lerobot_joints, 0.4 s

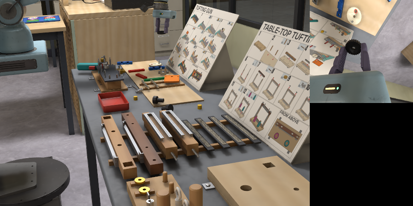R joints 6 55 6 66 -37 81 -55, 679 -56 908, -16 -13 -98, -59 81 -1, 36. Torso joints 521. Base. Camera 188 -1858 1218, 23 91 -33, 96 -26 -4
{"j1.pos": 6.0, "j2.pos": 55.3, "j3.pos": 6.5, "j4.pos": 66.4, "j5.pos": -36.9, "j6.pos": 81.0, "j7.pos": -54.8, "grip.pos": 50, "t1.pos": 521.4, "forward.pos": 0.0, "left.pos": 0.0, "turn_left.pos": 0.0}

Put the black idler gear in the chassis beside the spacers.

{"j1.pos": 12.0, "j2.pos": 43.2, "j3.pos": 2.5, "j4.pos": 92.8, "j5.pos": -22.7, "j6.pos": 65.4, "j7.pos": -25.8, "grip.pos": 38, "t1.pos": 521.2, "forward.pos": 0.0, "left.pos": 0.0, "turn_left.pos": 0.0}
